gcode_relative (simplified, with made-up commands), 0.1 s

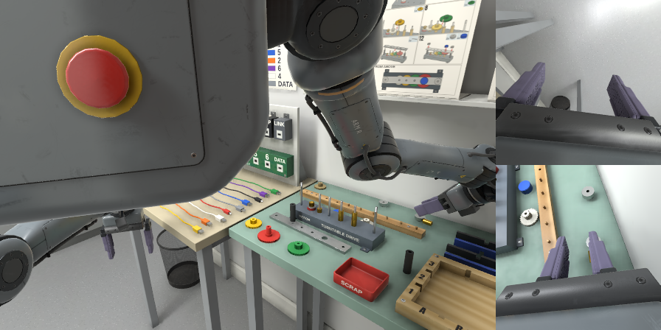R 356 -688 836, 68 36 -64, 47 -89 0, 32. L 481 108 757, 0 0 -100, 0 100 0, 94. Base. Camera -295 -109 1261, 93 -15 -35, -18 -98 -5

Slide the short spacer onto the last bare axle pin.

T1 G91 G1 X-0.4 Y-2.4 Z-1.1
